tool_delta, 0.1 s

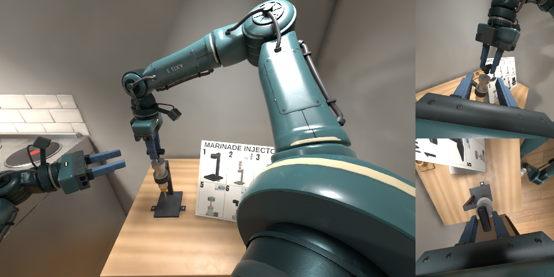R -166 293 397, 1 100 0, 1 0 -100, 33. L -255 281 345, 80 9 59, 60 -1 -80, 50. Base. Head -49 32. Camera 1351, 0 53 85, 100 0 0

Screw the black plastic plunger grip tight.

R500500499499500500500 L500501500500500500500 B500500500
